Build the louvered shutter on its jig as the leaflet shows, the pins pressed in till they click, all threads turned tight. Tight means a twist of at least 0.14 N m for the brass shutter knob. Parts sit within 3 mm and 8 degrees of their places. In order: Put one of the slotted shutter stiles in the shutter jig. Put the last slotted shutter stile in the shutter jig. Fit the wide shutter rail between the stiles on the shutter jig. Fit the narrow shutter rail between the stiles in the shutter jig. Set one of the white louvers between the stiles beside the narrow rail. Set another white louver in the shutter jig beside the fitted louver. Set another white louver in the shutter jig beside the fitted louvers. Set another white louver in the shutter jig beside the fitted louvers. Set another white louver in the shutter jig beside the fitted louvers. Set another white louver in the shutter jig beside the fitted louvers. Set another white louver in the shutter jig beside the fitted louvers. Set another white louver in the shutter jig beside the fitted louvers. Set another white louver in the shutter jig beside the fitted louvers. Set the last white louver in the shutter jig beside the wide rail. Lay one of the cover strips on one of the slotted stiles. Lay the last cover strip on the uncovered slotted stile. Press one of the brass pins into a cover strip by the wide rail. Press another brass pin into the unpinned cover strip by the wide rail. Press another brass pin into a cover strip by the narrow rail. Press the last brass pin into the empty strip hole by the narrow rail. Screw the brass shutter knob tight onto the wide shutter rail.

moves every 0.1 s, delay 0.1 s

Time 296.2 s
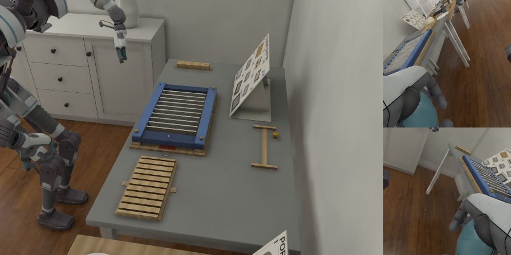C536 R362718497498600500562501579029t524524634i524593636m509555593e262595461 L402717714499600500470499595011t524464633i526420635m509446593e326590787

R501522500e502519501 L501522500500500499500e501520499
R501521500e502518501 L500522500e501519499
R500520500500500499500e501517501 L500521500e500519499
R500520500e501517501 L500520500e501519499
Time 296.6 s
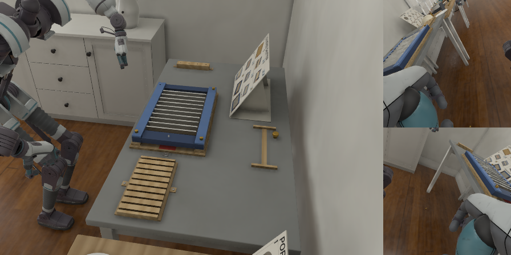C536 R362727497498600500562501579029t524524634i524593636m509555593e263603461 L403726714500600500470500595011t524464633i526420635m509446593e327598786

R500520500e502517501 L500520500e501518499
R500521500e503518501 L500520500e501519499
R500521500e502518501 L501520500e501519499
R500522500e503519500 L501522500e502520499
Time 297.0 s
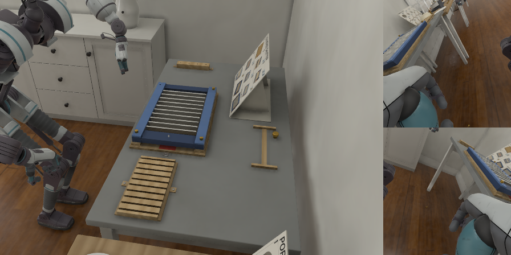C536 R362735497499600500562501579029t524524634i524593636m509555593e264610461 L403734714500600500470500595011t524464633i526420635m509446593e327606786

R500522500e503519500 L500522500e502520499
R501521500e502519500 L500521500e501520499
R501520500e502518501 L500520500e501519499
R500522500e503519501 L500522500e502520499
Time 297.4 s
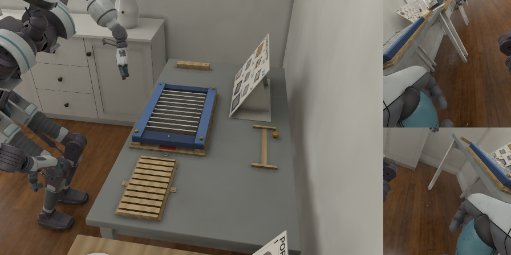C536 R362743497499600500562501579029t524524634i524593636m509555593e265617461 L403742714500600500470500595011t524464633i526420635m509446593e328614785

R500523500e503519500 L501523500e502521499
R500522500e502519501 L500522500e501520499
R500521499e502519501 L500522500e501520499
R500522499e502519501 L500522500e501520499
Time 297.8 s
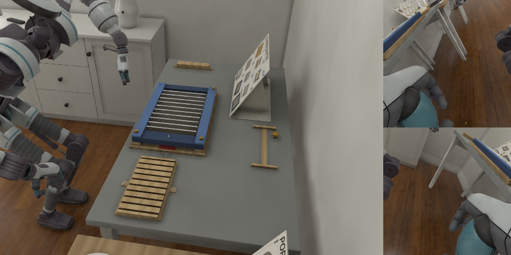C536 R363753497499600500562501579029t524524634i524593636m509555593e266625461 L403752714500600500470500595011t524464633i526420635m509446593e328622785

R500522500e502519501 L500522500e501520498
R500523501e503520501 L500522500e501520498
R500522500e502519502 L500521500e501520498
R501521500e502520502 L500521500e500520498
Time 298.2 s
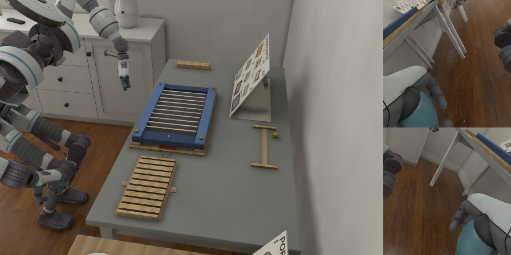C536 R363761497499600500562501579029t524524634i524593636m509555593e267633462 L403760714500600500470500595011t524464633i526420635m509446593e329631784

R501522500e501520502 L500522500e500521498
R500522500e501521502 L500523500e500522498
R500521500e501519503 L500522500e500521498
R500521500e500519503 L501521500e499520497
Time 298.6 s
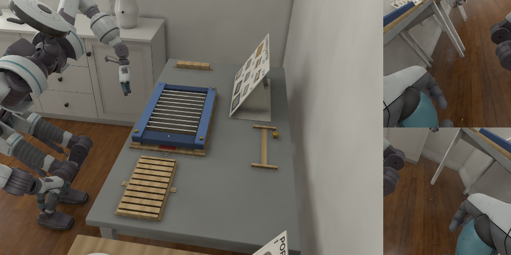C536 R363772497499600500562501579029t524524634i524593636m509555593e268642463 L403771714500600500470500595011t524464633i526420635m509446593e329639783

R500521500e499520504 L500520500e497520496
R500518500e497520506 L500518500e494520495
R500514500e497517506 L500514500e494517496
R500511500e497512504 L500511499500500499500e495514498
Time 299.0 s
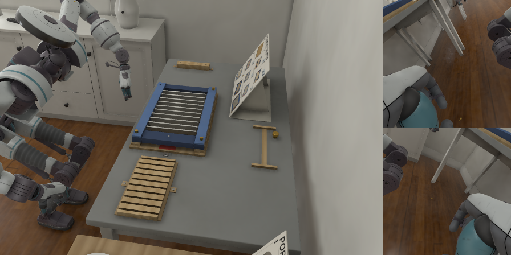C536 R363779497499600500562501579029t524524634i524593636m509555593e268650465 L403778714500600500470500595011t524464633i526420635m509446593e328648782

R500508500500500499500e498509502 L500507500e497509499
Re498505501 L500504500e498506500
hold
hold
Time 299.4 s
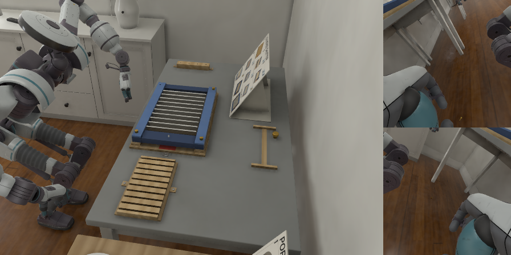C536 R363782497500600500562500579029t524524634i524593636m509555593e267654466 L403781714501600500470500595011t524464633i526420635m509446593e326652781

hold
L508518493t500501500i499499500
L516534485500499499500
L522547480501498498500
L522547480502498496500i500499500
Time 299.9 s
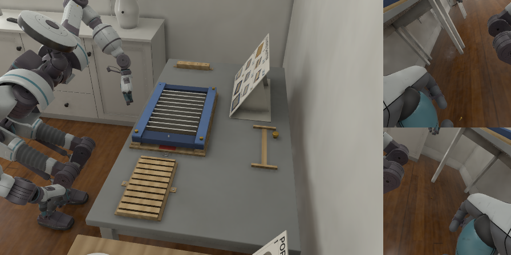C536 R362782497500600500562500579029t524524634i524593636m509555593e267654466 L405785712501600500470500595012t524464633i526419635m509446593e334657783

L517537482501498496500e542528506
L512525486501498496500e528521503
L509519490501497496500e521515501
L508520491501498496500e519517501
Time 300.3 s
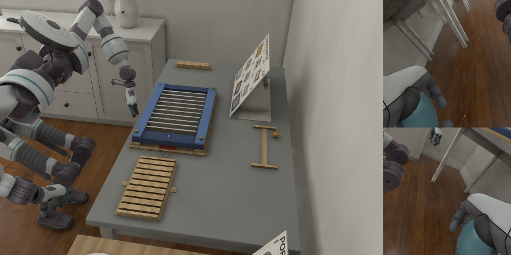C536 R363782497500600500562500579029t524524634i524593636m509555593e267654466 L414803704506600502467500594013t524465633i526418635m509446593e352668786

L508520491501498496500
L508519490501498496500
L508519491501498496500
L509519491502498496500
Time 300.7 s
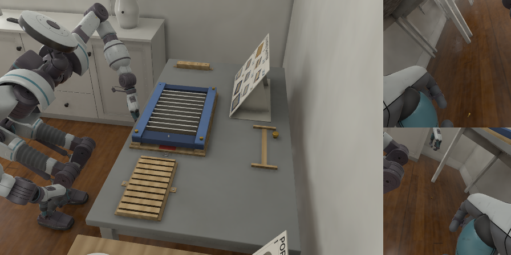C536 R363782497500600500562500579029t524524634i524593636m509555593e267654466 L417811700511599504463500593013t524465633i526418635m509446593e357677787

L509519491502497496500
L509519491502497496500e511524499
L509522491502497496500
L510526489503497496500
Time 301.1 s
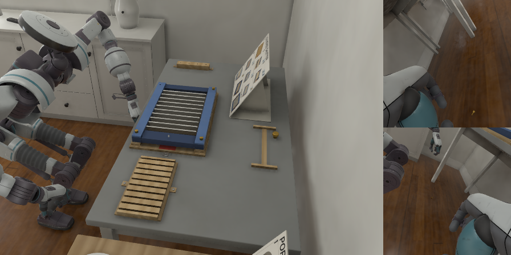C536 R363782497500600500562500579029t524524634i524593636m509555593e267654466 L422819696516598507460500591013t524465633i526418635m509446593e360688788

L513527487503497495500
L514530486504496494500
L516539482504495492500
L520547478505494491500
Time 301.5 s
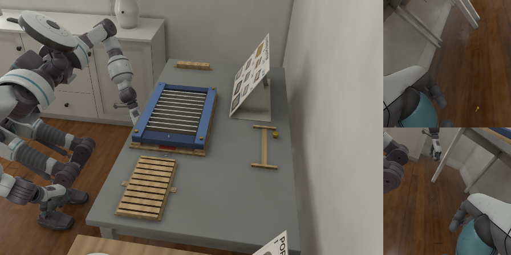C536 R363782497500600500562500579029t524524634i524593636m509555593e267654466 L427830692522597512455499589013t524465633i526418635m509446593e369700785

L521551476505493490500e540557477
L521551476506493490500e537558473
L520551476506493490500e533559469
L519552477507493490500e527561466
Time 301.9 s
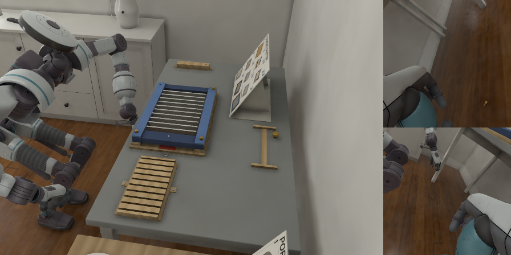C536 R363782497499600500562501579029t524524634i524593636m509555593e267654466 L435847684531593519448500585013t524465633i526418635m509446593e385722777

L518553477507493490500e523561462
L517554477507493491500e519560459
L517554478507493491500e515559455
L517555478508493492500e511557453
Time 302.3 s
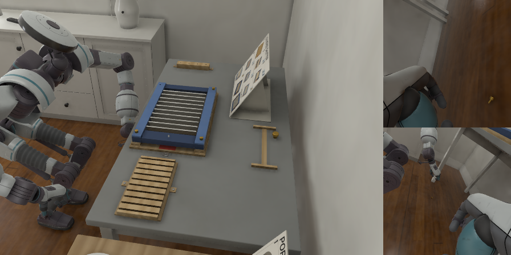C536 R363782497500600500562501579029t524524634i524593636m509555593e267654466 L444871674542585532438501579013t524465633i526418635m509446593e395746761

L517555479507494493500e508553451
L516555479506495494500e506549450
L515555480505496496500e503544449
L514553481504497497500e501539451
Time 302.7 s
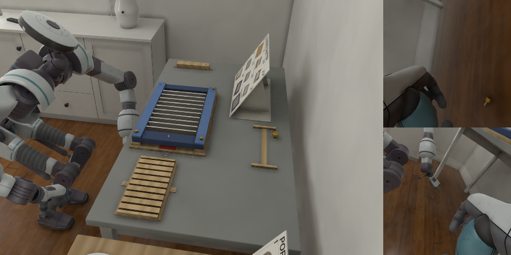C536 R363782497500600500562501579029t524524634i524593636m509555593e267654466 L452893665547577543432501573013t524465633i526418635m509446593e398768742

L512546484e500531457
L509535488e499523467
L505519494e499511483
hold
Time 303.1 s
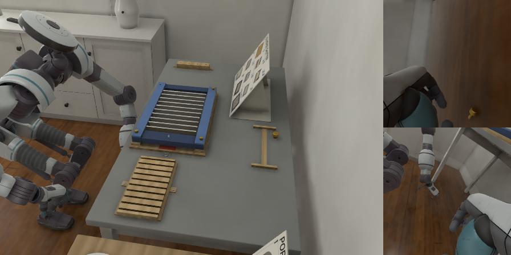C536 R363782497499600500562501579029t524524634i524593636m509555593e267654466 L457912658548574547430501571013t524465633i526418635m509446593e398782724

L500501501500500500500
L500500501
L500503501
L500510502498501498500
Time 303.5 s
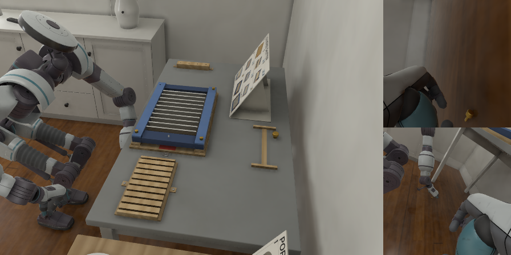C536 R363782497500600500562500579029t524524634i524593636m509555593e267654466 L458913658548574547430500571013t524465633i526418635m509446593e398783722

L500517502
L499520502499501498500
L500519499
L499517500e499508486
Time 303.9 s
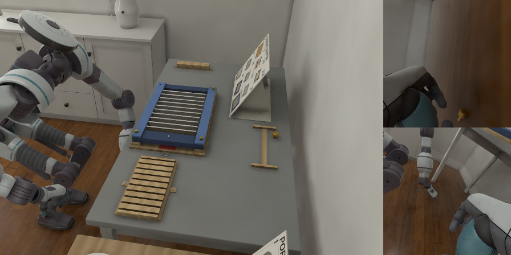C536 R363782497500600500562500579029t524524634i524593636m509555593e267654466 L458919659550574545431503572013t524465633i526418635m509446593e396786719

L500514500
L501510500
L500508500
L500504499
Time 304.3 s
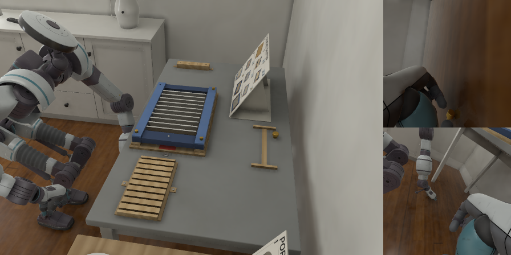C536 R363782497500600500562500579029t524524634i524593636m509555593e267654466 L458925659551574545431504572013t524465633i526418635m509446593e395789714

L500503500
hold
hold
hold
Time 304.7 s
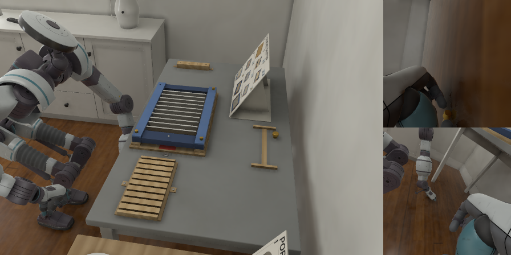C536 R363782497500600500562500579029t524524634i524593636m509555593e267654466 L458927658551574545431504572013t524465633i526418635m509446593e395790712

L501501501
L502502501
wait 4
L500501500t500498500i500501500
Lt500495500i500505500
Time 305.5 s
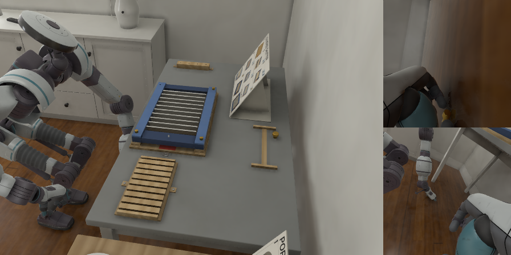C536 R363782497500600500562500579029t524524634i524593636m509555593e267654466 L458927659551574545431504572013t524465633i526418635m509446593e395790712

hold
Li500505500
Li500505500
Li501505500
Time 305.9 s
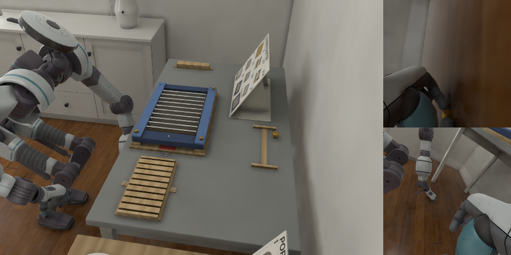C536 R363782497500600500562500579029t524524634i524593636m509555593e267654466 L458927659551574545431504572006t524461633i526423635m509446593e395790712

Lt500498500i501505500
Lt500497500i501505500
Lt500496500i500505500
Lt500500499i500501499
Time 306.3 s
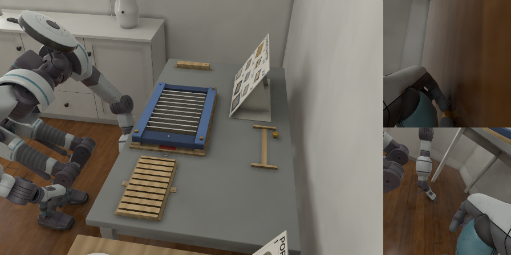C536 R363782497500600500562500579029t524524634i524593636m509555593e267654466 L458927658551574545431504572002t524459634i527427636m509446593e395790712

Lt501497497i501504497m500500498
Lt501492496i501507496m500501496
Lt501493497
L500500500t501496499i501504499m500500496
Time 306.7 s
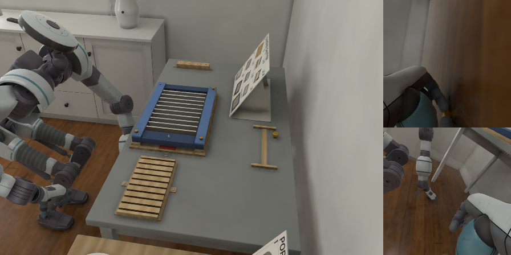C536 R363782497500600500562500579029t524524634i524593636m509555593e267654466 L458927659551574545431504572001t524458633i527429635m509446591e395790712

Lm500500496
Lm500500496
Lt501494498i501506498m500500496
Lt501493497i501507497m500500496
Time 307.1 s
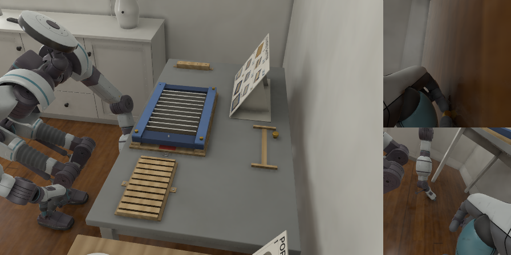C536 R363782497500600500562500579029t524524634i524593636m509555593e267654466 L458927659551574545431504572000t524458633i527429635m509446586e395790712

Lt501491496i501508496m500500496e491504502
L500501500t501490496i501509495m500500496e481507505
L499501500t501494497i501506497m500499497e475510506
L499501500499500500500t501493497i501507497e474510504
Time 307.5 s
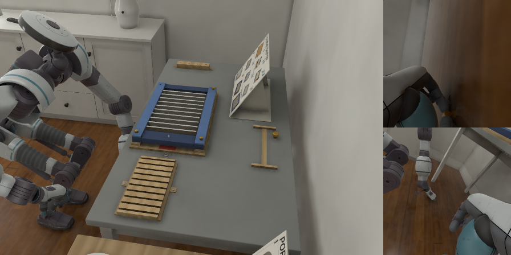C536 R363782497500600500562500579029t524524634i524593636m509555593e267654466 L458927658550574545431504572000t524458633i527429635m509446581e391791713

Lt501491496i502508496m500498499e473510502
Lt501490496i502509495m500499499e473510500
L499501499t501489496i502510495e473510499
L499501499t502489495i502511494e473510498
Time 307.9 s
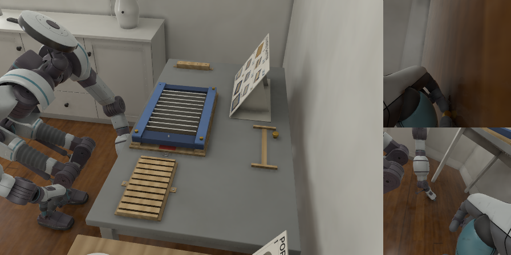C536 R363782497500600500562500579029t524524634i524593636m509555593e267654466 L458927659550574545430504572001t524458633i527429635m509444579e381795715

Le473510496
Le473510494
Le473510492
L499501499e473510490
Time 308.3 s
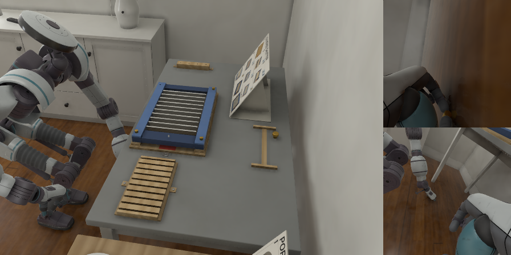C536 R363782497500600500562500579029t524524634i524593636m509555593e267654466 L458927659550574545430504572001t524458633i528429636m509444579e370799714

L499501498e473510489
Le474510487
Le474509485
Le475508483
